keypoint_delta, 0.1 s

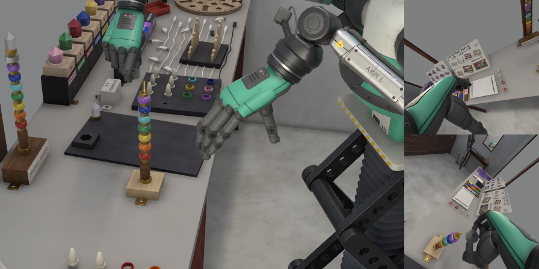R -123 658 1216, -1 100 0, -17 -1 -99, 14, tips 18 26 107, 18 66 108, 6 45 63, -10 42 56, -22 41 51. L 79 577 867, 0 100 0, 97 0 23, 96, tips 15 12 123, 21 -106 124, 4 -106 125, -13 -107 122, -28 -104 102. Base. Camera 1751, 2 55 84, 100 -4 0

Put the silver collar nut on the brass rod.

R504498499497500486502500513t500505498i501493497r500499501l500500500 L500500500 B500500500
